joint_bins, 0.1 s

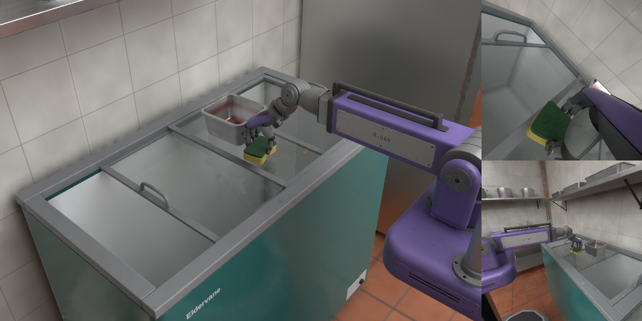R joints 2 88 17 12 -53 -21, 652 21 924, 0 0 -100, 97 24 0, 48, tips 16 14 122, 21 76 123, 4 76 123, -13 71 120, -28 71 108. Torso joints 639. Camera -172 977 1779, 56 -59 -58, -74 -67 -3

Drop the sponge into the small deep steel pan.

139 128 127 143 119 100 89 128 128 128 128 128 128 128 128 128 128 128 128 128 128 128 128
